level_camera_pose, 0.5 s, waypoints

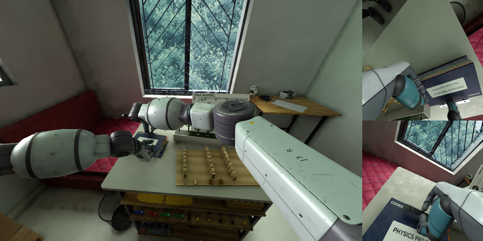R -199 511 652, -2 100 0, 34 1 94, 2, tips 24 40 133, 27 71 135, 9 55 79. L -170 489 519, 24 25 94, -19 -94 30, 0, tips 21 -43 153, 24 -73 155, 9 -54 93. Base. Head 0 32. Camera 572, 0 53 85, 100 0 0
R450628413498600500534501594002t500500500i500500500m500500500 L458622380524525594481406530000t500500500i500500500m500500500 B500500500 E500500

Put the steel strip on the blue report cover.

R450631414497600501534500594000t500506497i501494497 E500501
